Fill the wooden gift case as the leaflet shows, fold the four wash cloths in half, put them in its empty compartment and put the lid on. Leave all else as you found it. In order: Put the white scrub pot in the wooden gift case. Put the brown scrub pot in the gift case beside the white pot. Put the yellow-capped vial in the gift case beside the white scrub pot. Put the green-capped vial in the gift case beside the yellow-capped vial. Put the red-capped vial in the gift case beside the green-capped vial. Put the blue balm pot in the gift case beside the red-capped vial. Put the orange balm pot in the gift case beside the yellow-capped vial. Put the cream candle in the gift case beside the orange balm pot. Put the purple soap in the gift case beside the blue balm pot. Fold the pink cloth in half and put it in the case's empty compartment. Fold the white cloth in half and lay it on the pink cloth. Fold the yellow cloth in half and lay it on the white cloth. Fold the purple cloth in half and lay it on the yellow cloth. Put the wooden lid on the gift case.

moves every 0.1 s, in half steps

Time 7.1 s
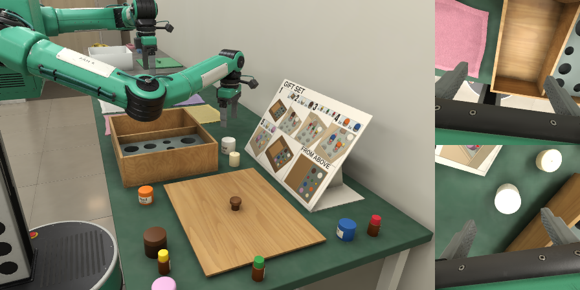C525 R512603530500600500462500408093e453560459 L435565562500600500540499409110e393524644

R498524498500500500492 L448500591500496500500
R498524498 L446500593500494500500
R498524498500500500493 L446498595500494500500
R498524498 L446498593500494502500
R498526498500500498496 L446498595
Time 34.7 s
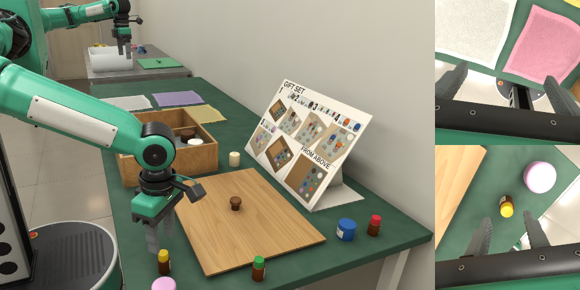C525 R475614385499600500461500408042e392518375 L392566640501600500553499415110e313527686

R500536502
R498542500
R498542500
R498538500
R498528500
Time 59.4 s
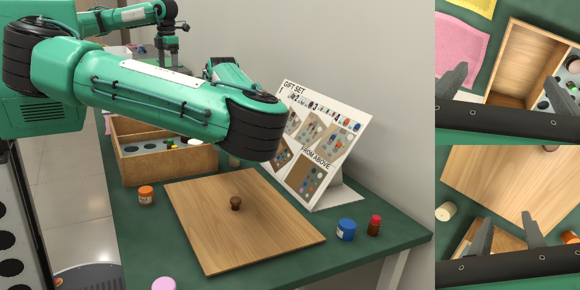C525 R506598464500600500461500408040e515545372 L453566571501600500554499416110e373527617

R580498425
R580498427
R580498429
R582500429500500500504
R582500429
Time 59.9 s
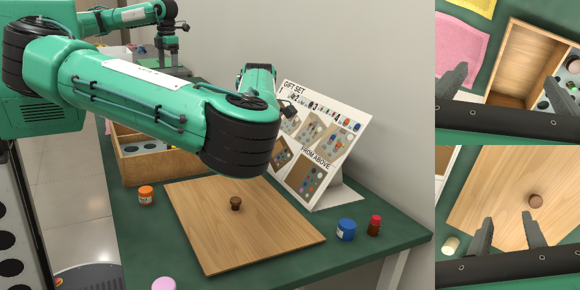C525 R527598446499600500461500408045e508541355 L453566571501600500554499416110e373527616

R582500431
R585498434
R587498440
R591498444
R592500448498500498503
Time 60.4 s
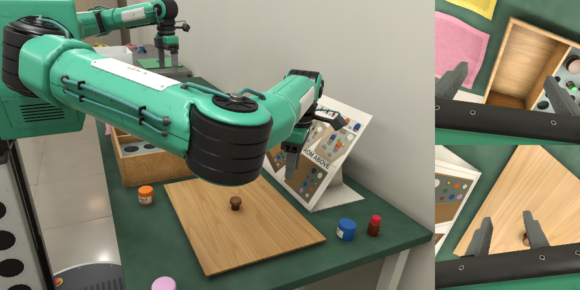C525 R550598430499600500461500408044e505539349 L453566571501600500554499416110e373527616

R594500454
R599498459500498498503
R600498467
R602498475498500498500
R603500481
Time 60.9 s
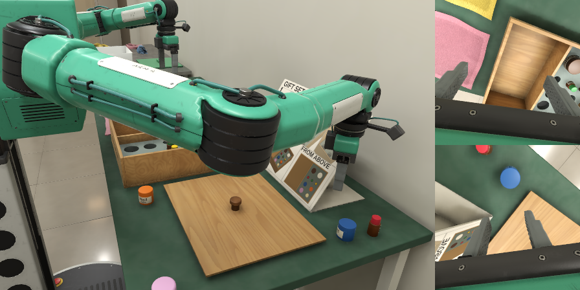C525 R577598420499600500462500408048e509539356 L453566571501600500554499416110e373527616

R601504485
R591518486
R575534489
R550548494
R524554498
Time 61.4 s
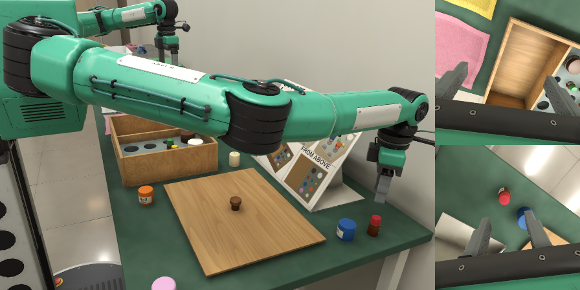C525 R598605417499600500461500408048e516541375 L453566571501600500554499416110e373527617

R506548499
R500536500
R498518500
hold
hold
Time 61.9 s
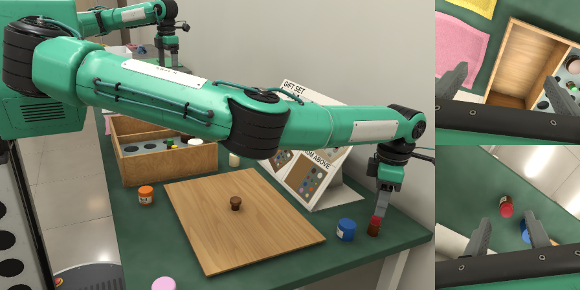C525 R600613417500600500461500408048e516545377 L453566571501600500554499416110e373527616

hold
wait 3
R496496500
hold
R498498500
hold
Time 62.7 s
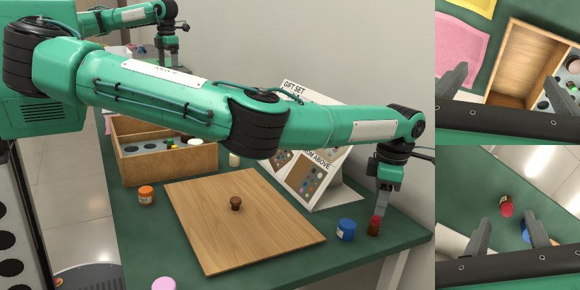C525 R600613417500600500461500408048e516545377 L453566571501600500554499416110e373527617

R498500500500500500497
R498508498
R498520498500500500497
R500534498
R500540500
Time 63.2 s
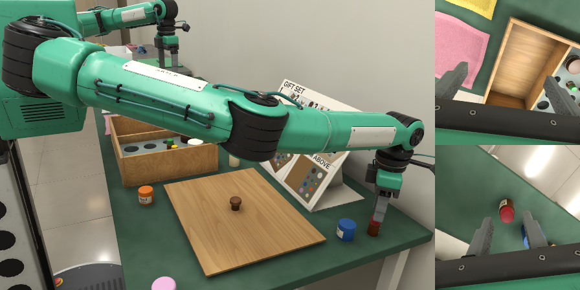C525 R600618417500600500461500408042e516547379 L453566571501600500554499416110e373527617

R498540500
R496536498
R498526498
R498516498
R498508500
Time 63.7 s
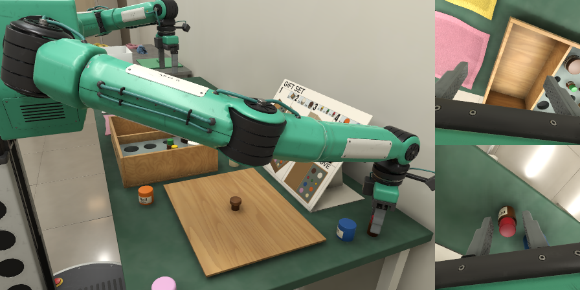C525 R600626417500600500461500408042e516551382 L453566571501600500554499416110e373527617

hold
hold
hold
R496498498500500500460
R496498498500500500460
R498498498500500500465
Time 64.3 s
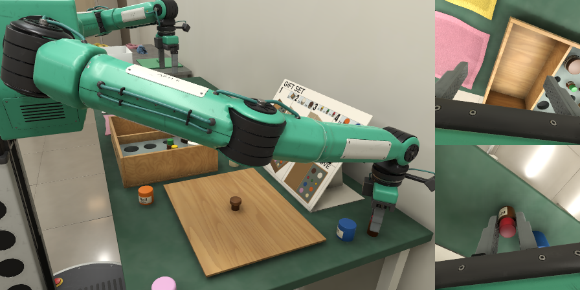C525 R600626417500600500461500408025e516551382 L453566571501600500554499416110e373527617

R498498498
hold
hold
R498478498
R498454498
R498428500
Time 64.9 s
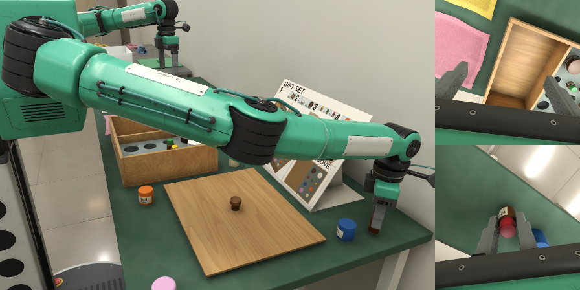C525 R600622417500600500461500408025e516549381 L453566571501600500554499416110e373527617

R496414500
R496398500
R492392501
R470400505
R443416509502500500500
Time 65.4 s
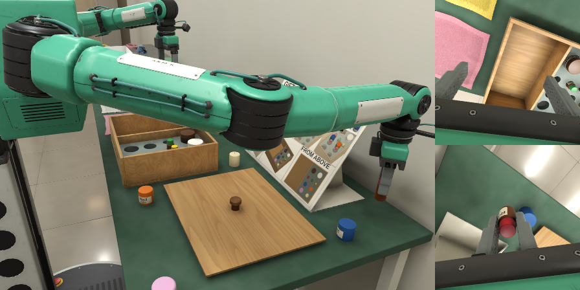C525 R597598417500600500461500408025e516538372 L453566571501600500554499416110e373527616

R415448511
R397476513
R389496516
R389498520e473498446
R388500530e478500460
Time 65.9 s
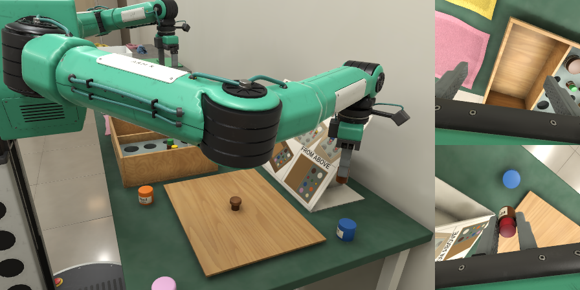C525 R572591421501600500461500408025e508536353 L453566571501600500554499416110e373527616

R391500538e483500471
R394502545
R396500553502500502500
R401502559
R403500565
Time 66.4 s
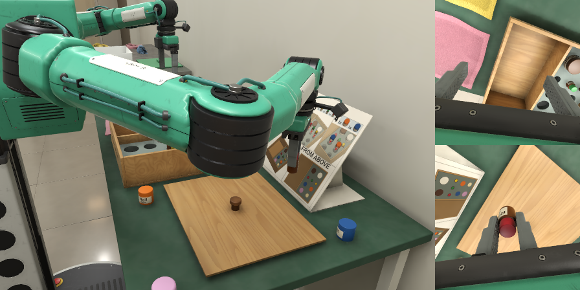C525 R546591433501600500461500408025e505537349 L453566571501600500554499416110e373527616

R406500570
R410500574
R412500576
R414500578e527510558
R416498578e528508566
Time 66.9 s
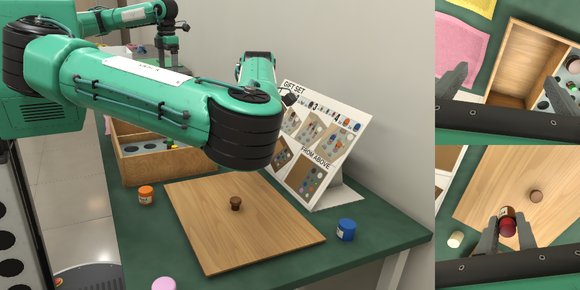C525 R523591452501600500461500408025e511540360 L453566571501600500554499416110e373527616

R416498578e529508574
R416498576
R416498578
R416498578
R416498576
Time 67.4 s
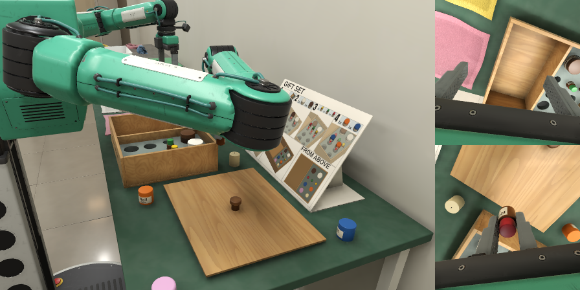C525 R502591472501600499461500408025e517542381 L453566571501600500554499416110e373527616

R416498576
R416498576
R418498575
R418498575
R416498576502502502500
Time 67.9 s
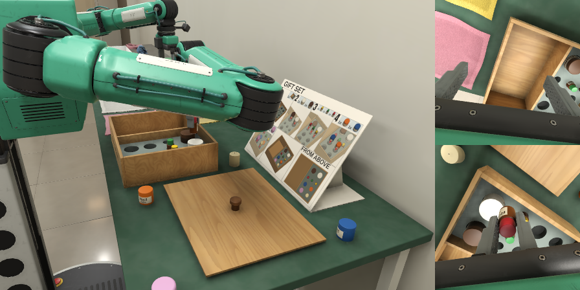C525 R480591492501600499461499408025e518545409 L453566571501600500554499416110e373527616

R416498576
R418500573502500500500
R420504571
R433524560
R448546547
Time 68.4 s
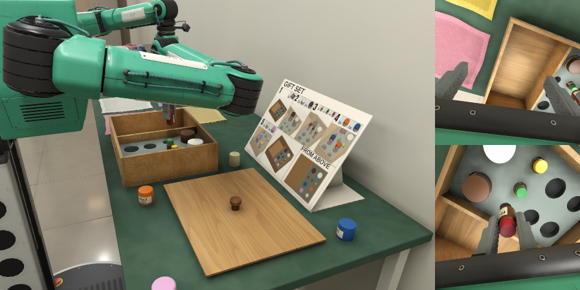C525 R460593512501600499461500408025e512548436 L453566571501600500554499416110e373527617

R472560523
R488562505
R500550496
R500538496
R500518498
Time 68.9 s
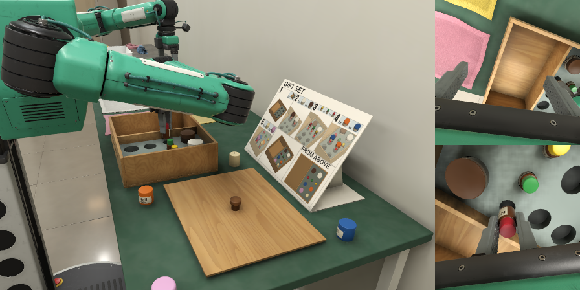C525 R457607515500600500461500408025e508555439 L453566571501600500554499416110e373527616

hold
hold
hold
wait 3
R500500496
hold
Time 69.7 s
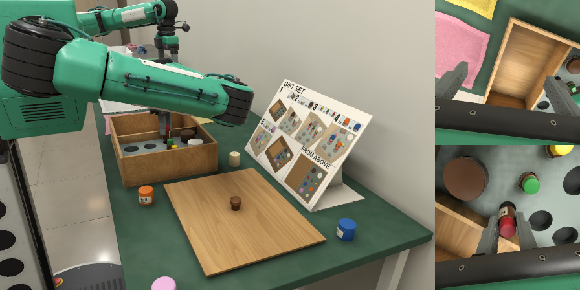C525 R457608515500600500461500408025e508556438 L453566571501600500554499416110e373527616

hold
hold
R500500498
R500502498
R500506498
R500506498
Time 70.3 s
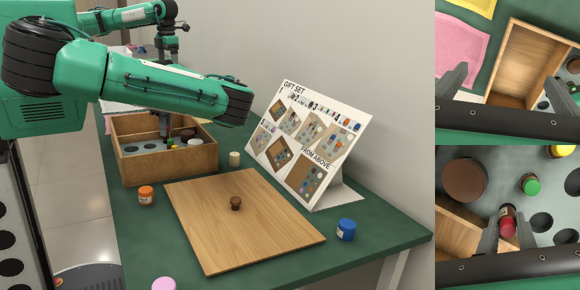C525 R457609515500600500461500408025e508556438 L453566571501600500554499416110e373527616

R500506498
R500508498
R498510496
R498510496
R500508498
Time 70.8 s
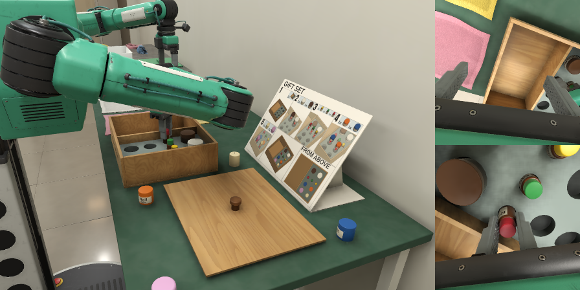C525 R457612515500600500461500408025e508557438 L453566571501600500554499416110e373527616

R500508498
R500510498
R498510498
R498510498
R498508496
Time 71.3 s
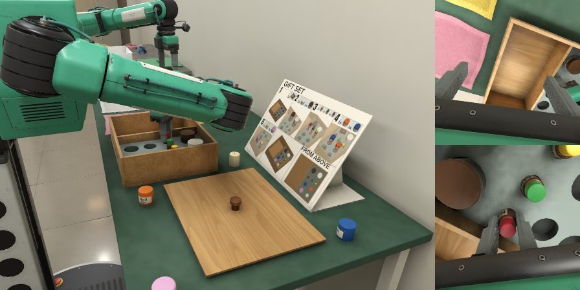C525 R457615515500600500461500408025e507559438 L453566571501600500554499416110e373527616

R500504496
R500502498
hold
hold
hold
R500500498500500500510
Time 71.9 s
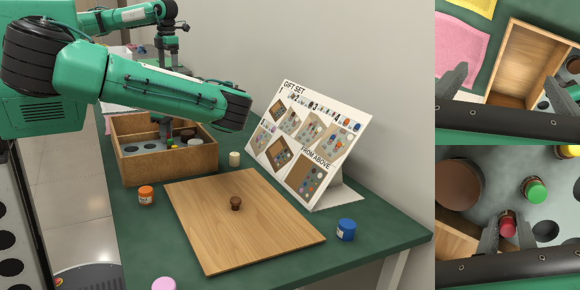C525 R457616515500600500461500408025e507559438 L453566571501600500554499416110e373527616

hold
hold
hold
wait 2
R498478496
R498456496
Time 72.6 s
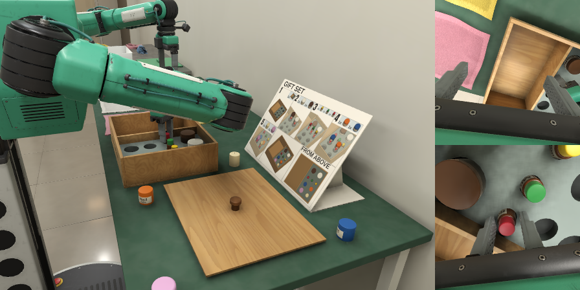C525 R457613515500600500461500408035e508559438 L453566571501600500554499416110e373527616

R502434496
R505426492500500500503
R528432471
R550448449
R566470432
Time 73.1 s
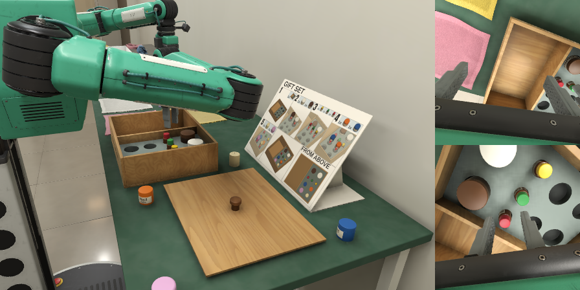C525 R464598508500600500461500408038e513550432 L453566571501600500554499416110e373527617

R572488425500500500503
R575498421
R574500423
R574500423
R576500423500500500504
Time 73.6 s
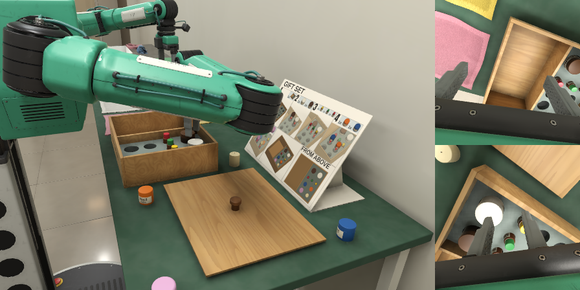C525 R484597488500600500461500408045e518547405 L453566571501600500554499416110e373527616

R576498423
R575498421
R574498423
R574500423498500500505
R576500423
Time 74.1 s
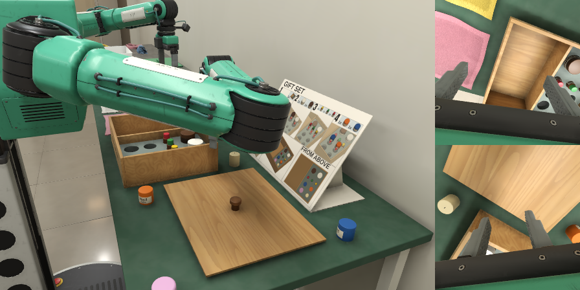C525 R503597469500600500461500408050e517543379 L453566571501600500554499416110e373527617

R576500423
R576498423
R574498423500500498504
R574498423
R576500423
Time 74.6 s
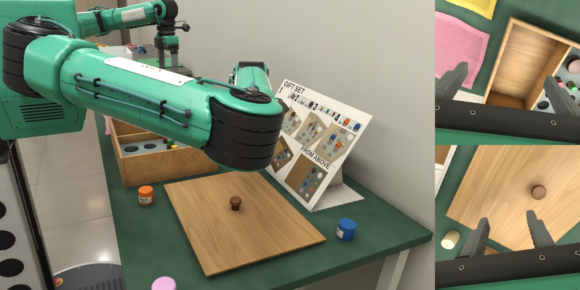C525 R523597449500600500461500408054e510540359 L453566571501600500554499416110e373527616

R578500425
R578500427500500500504
R578498431
R580498433
R583498437498500498500
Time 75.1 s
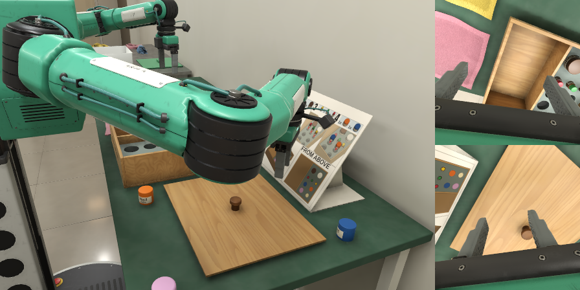C525 R544597431499600501461501408058e505538348 L453566571501600500554499416110e373527616

R585498438498500498504
R589498444
R592500450
R595502458
R593506464500500498503
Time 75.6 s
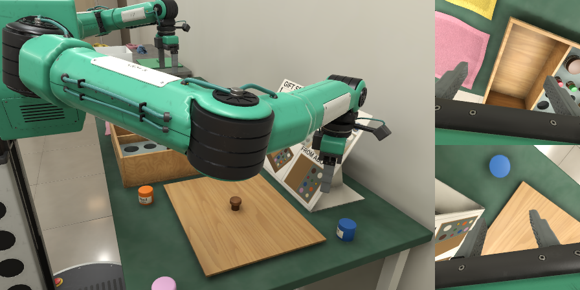C525 R566598419499600501461500408062e505538349 L453566571501600500554499416110e373527617

R582524471e521504538
R566542476
R541554484498498498500
R519558492
R504550500
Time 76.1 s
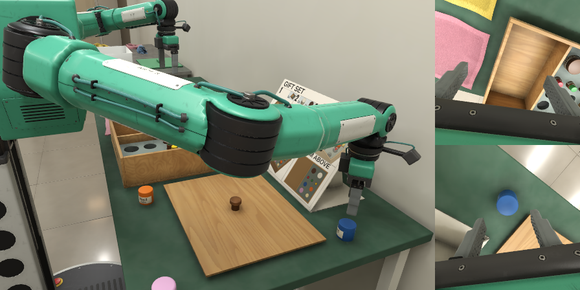C525 R582610414500600500462500408065e509541357 L453566571501600500554499416110e373527616

R498536500
R496518500
hold
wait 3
R498498500
R498498502
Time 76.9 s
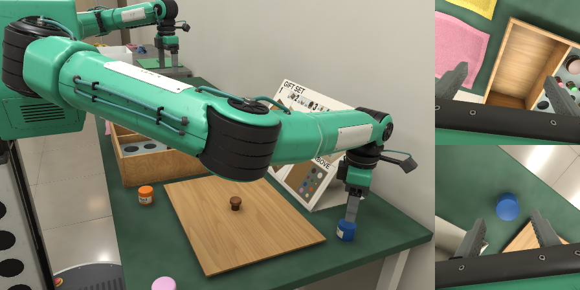C525 R582614414500600500462500408065e509543357 L453566571501600500554499416110e373527617

hold
hold
hold
R498508498500502500497
R498518496500502500493
R498532496
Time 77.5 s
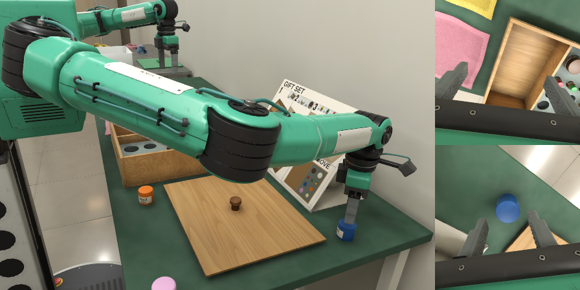C525 R582616414500600500461500408058e509544358 L453566571501600500554499416110e373527616

R498538496
R498538498
R498532498
R496524498
R498516498
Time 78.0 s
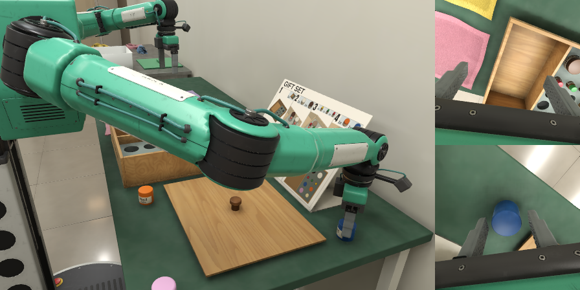C525 R581625414500600500461500408058e509548359 L453566571501600500554499416110e373527616

R498508500
R498502500
hold
hold
R498498498500500500460
R498498498500500500460
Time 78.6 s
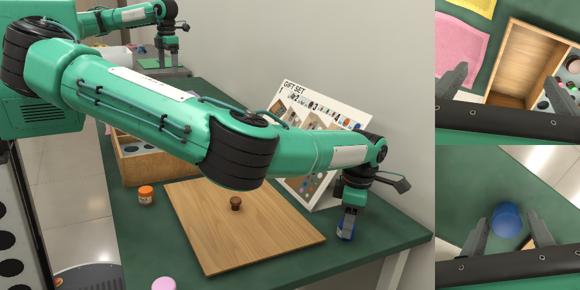C525 R582626414500600500461500408044e509548360 L453566571501600500554499416110e373527617

R498498500500500500460
R498498500500500500490
R498498500500500500490
R498498500500500500490
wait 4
R498478498
R498454498
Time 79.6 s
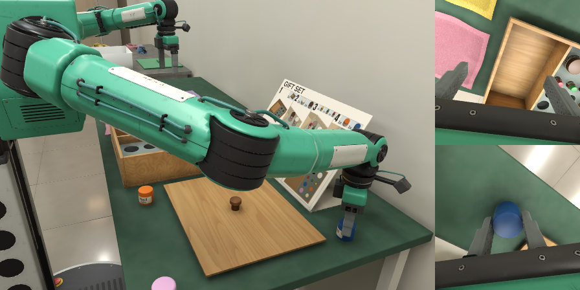C525 R581625414500600500461500408040e509548359 L453566571501600500554499416110e373527616

R500430498
R498414500
R498398500
R492392503
R471398511
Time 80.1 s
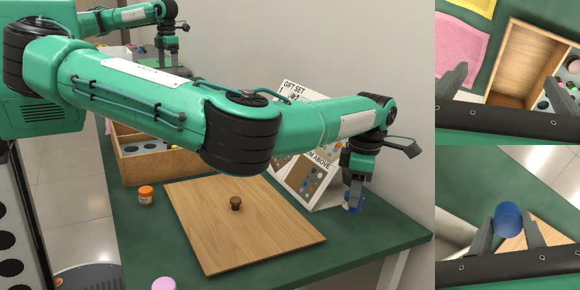C525 R581602414500600500461500408040e509539355 L453566571501600500554499416110e373527617

R445416519
R420448527
R403476535502500502500
R395494541e484496473
R396500545e491496485
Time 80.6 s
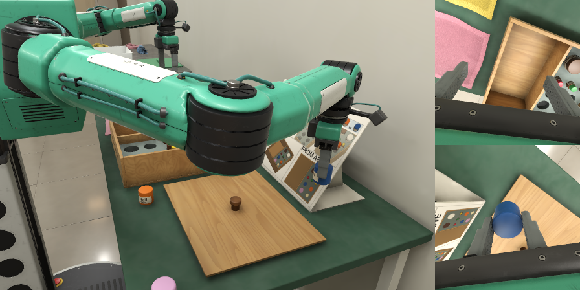C525 R561590421500600500461500408040e504535347 L453566571501600500554499416110e373527617

R398500553
R399500557
R401498561
R401500563
R403500565
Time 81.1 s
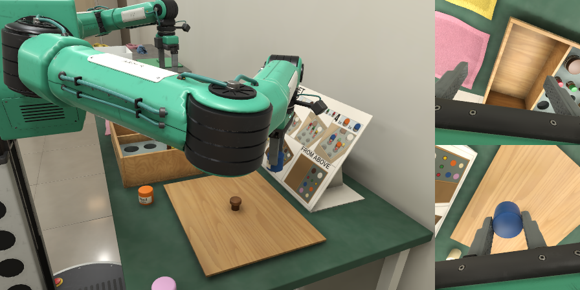C525 R535590436500600500461500408040e505535348 L453566571501600500554499416110e373527616

R405500566
R408498568
R408498568502500502500e527508552
R410498568e527508562
R410498568e530506570
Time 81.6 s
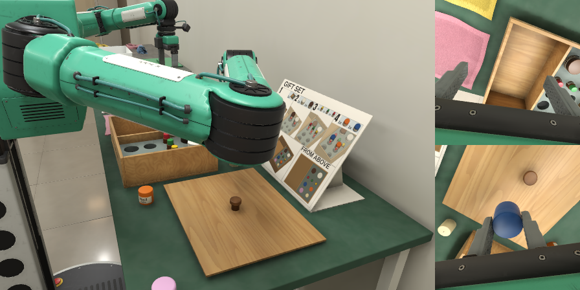C525 R512591453500600500461500408040e511538360 L453566571501600500554499416110e373527616

R410498570e529514584
R410498568e528512586
R410496568e522514596
R410498568e519514603
R410498568
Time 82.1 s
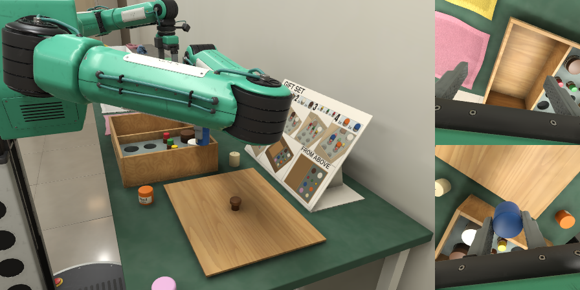C525 R488590471500600500461500408040e518541384 L453566571501600500554499416110e373527616

R409498566
R408498568
R410498568
R411498566
R411498566
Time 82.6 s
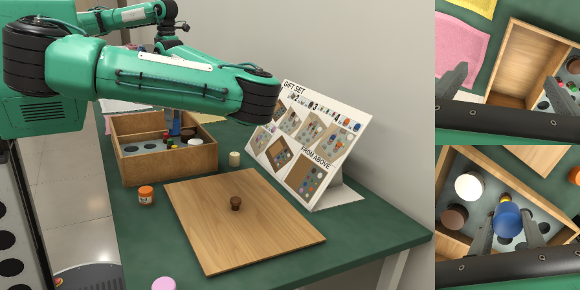C525 R465590490500600500461500408040e518544414 L453566571501600500554499416110e373527616

R409498566
R411502564
R424522555
R443546541
R468560521
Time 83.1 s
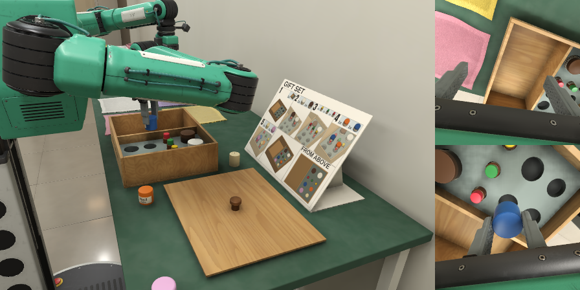C525 R445595505500600499461500408040e510549440 L453566571501600500554499416110e373527617

R488562505
R498552496
R500536496502500500500
R500518498
hold
